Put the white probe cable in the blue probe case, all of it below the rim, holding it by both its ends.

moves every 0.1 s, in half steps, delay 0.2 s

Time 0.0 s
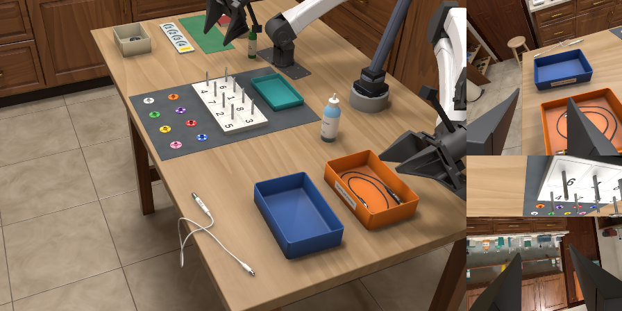C540 R488672581437552443570506428075 L578665449417545467489545589075

hold
R500498491500498500500 L494498496495506498500
R500494476502494499500 L485496492486514493500
R498490454502490499500 L473490484474524488500
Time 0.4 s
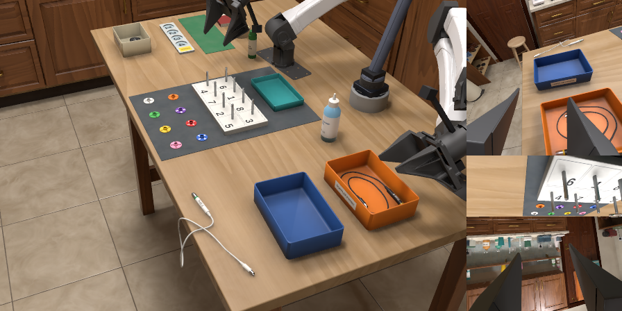C540 R488672581437552443570506429075 L578665449417545467489545589075

R493484435502488499500 L464482475458534480500
R485478416503488501500 L452480465442546476500
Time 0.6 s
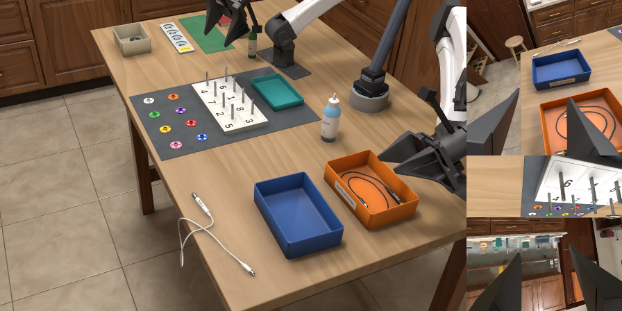C540 R489672578440554440573506432075 L576665449416546471494546589075

R479472399501486502500 L442476457428556474500
R474468384501484502500 L434480454418566472500
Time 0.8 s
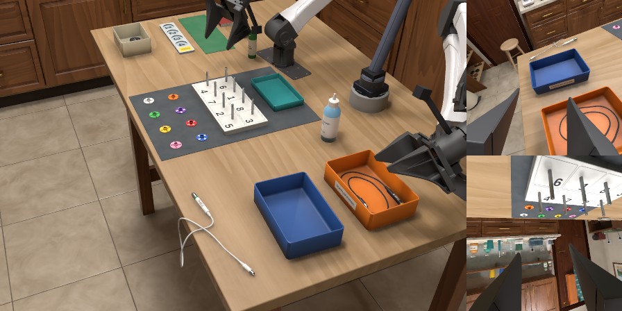C540 R490672574444555438576505436075 L574664448415547474501551586075

R473470371501482502493 L429482452408574473493
R475472362499480503500 L426488451401580474500
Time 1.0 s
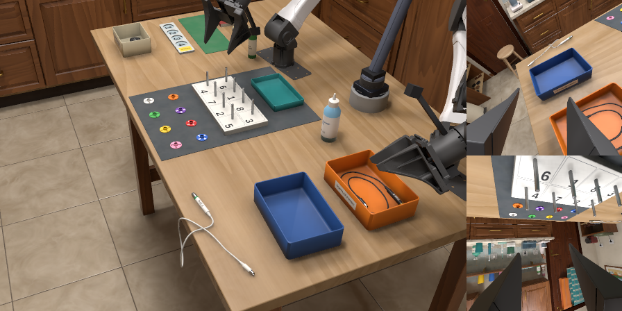C540 R490671566449557436580505441075 L569662445415548480516561578075

R476476356500478504486 L426496451399584477486
R476480356499476503500 L427506453399586479500
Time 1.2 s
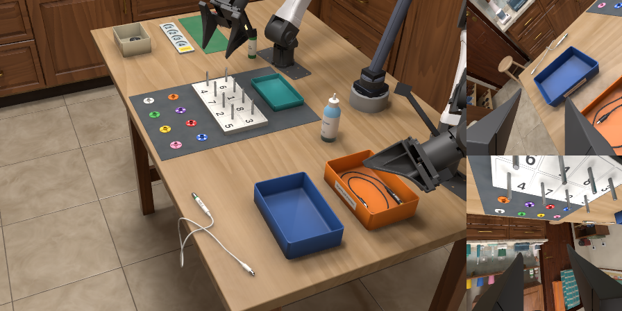C540 R489670557454559434584505446068 L564660442414550486532572561068

R477484358499474503488 L429516456400588481488
R480490359499474503500 L432526459404590483500
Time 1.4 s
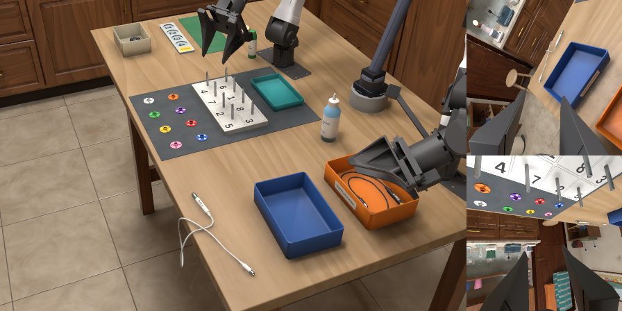C540 R488669546459560431588505452055 L557658437414551491545582536055

R484500359501470502491 L435534460405592485491
R488508357501468502500 L437544461406594489500
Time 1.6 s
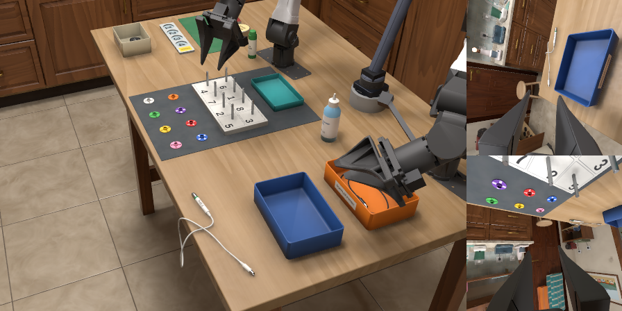C540 R486668536464561429591505458043 L550658434415552497552585507043

R490516357503466501500 L436552464408596493500
R493524358503466501500 L436560464410598496500
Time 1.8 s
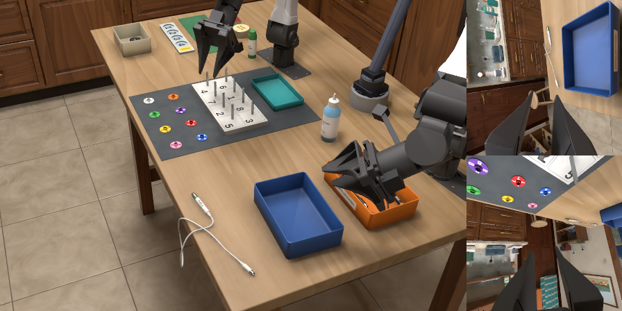C540 R485669523470562428594505466034 L543660429416554504551581471034

R493532358503464501500 L436566462411600500500
R492540362503464501500 L437570461412600502500
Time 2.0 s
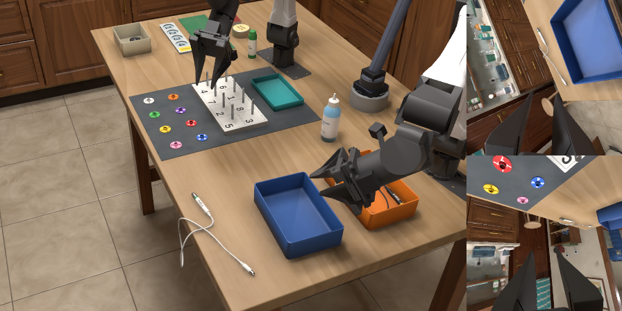C540 R484670515475563427596505471034 L538662427418556509545574451034

R493548364503464501500 L440574462414602505500
R496552369504464500500 L443576463418600508500
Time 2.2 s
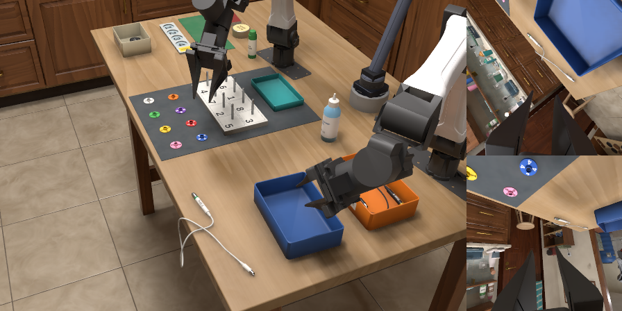C540 R483674502482564425598506481034 L530667423421559518526559423034

R498554375506464499500 L444576467424600512500
R502552386508466498500 L450574468429594514500
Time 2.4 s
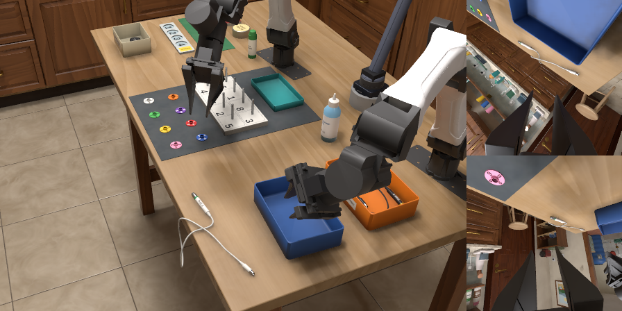C540 R482676494486564424599506486034 L526671420423560522512547412034

R506552400508468498500 L453570471436588515500
R509552416509472496500 L462564476444578513500
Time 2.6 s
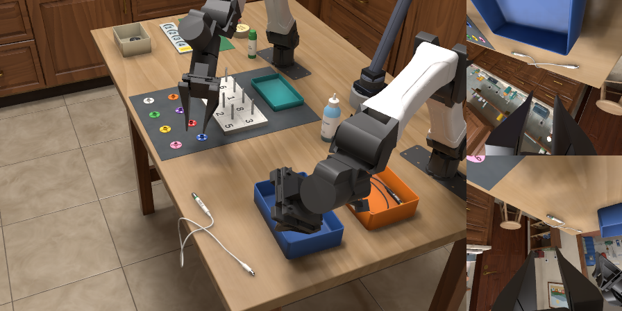C540 R480680481492564423600507496034 L519677416428563529485526405034

R509550430509474496500 L468558480453570513500
R509544445509478496500 L477550484462558509500
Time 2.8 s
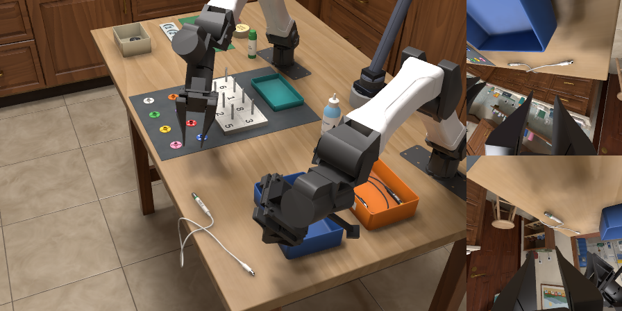C540 R480682475496564423600507501034 L516680415430564532470515406034

R510538460509482496500 L483542488470548507500
R512530479509486496500 L491532495478536504500
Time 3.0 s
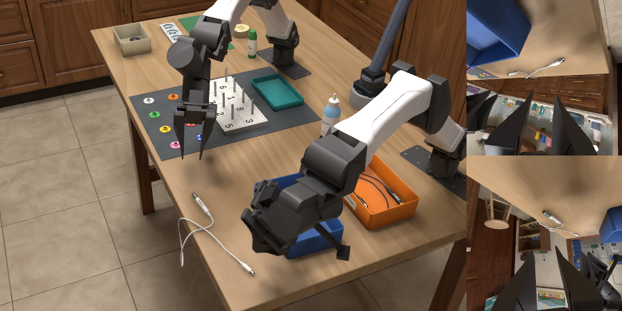C540 R480685468500565424600507506034 L513684413433565535456503410034

R511524495509490496500
hold
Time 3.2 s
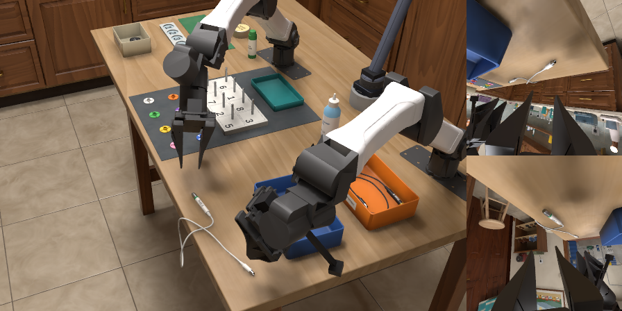C540 R480687464503565424599507510034 L511687411435566538446495416034

hold
R509512505 L504508500
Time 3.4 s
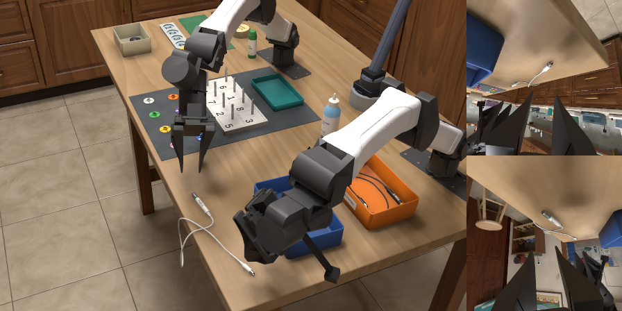C540 R480688463505566425599506512034 L511688411437567539441492419034

R512518497505496496500 L501516502497504499500
R516532488506496495500 L499526503497506499500
